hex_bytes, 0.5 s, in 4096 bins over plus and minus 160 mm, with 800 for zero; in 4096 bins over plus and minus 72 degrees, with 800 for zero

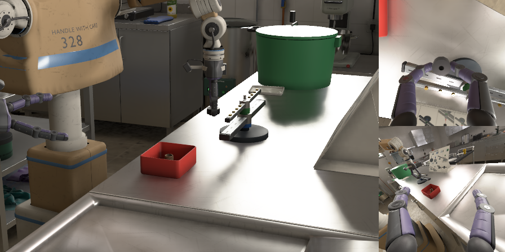R -287 362 1279, 89 14 44, 37 34 -86, 126, tips 0 -74 146, 0 74 147. L 68 479 1765, 0 100 0, -3 0 100, 30, tips 0 23 145, 0 -24 146. Base. Camera 585, 0 29 96, 100 0 0

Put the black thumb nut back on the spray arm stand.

800800800800800800000800800800800800800458ABE5987FF80A606E05800800800800800800800800800
